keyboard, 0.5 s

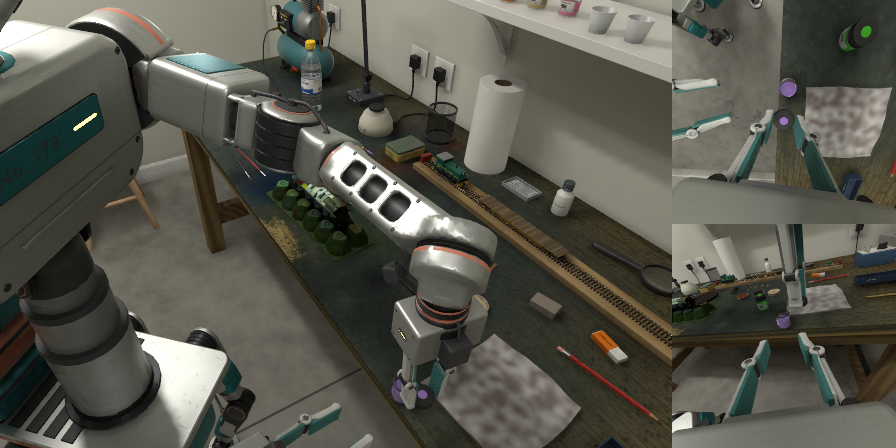R 14 651 335, 68 36 64, 69 0 -73, 50. L 128 621 382, 0 100 0, 93 0 37, 34. Camera 706, 0 64 77, 100 0 0

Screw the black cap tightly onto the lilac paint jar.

R> d26 f11 w23 L> a14 f3 w32 x34
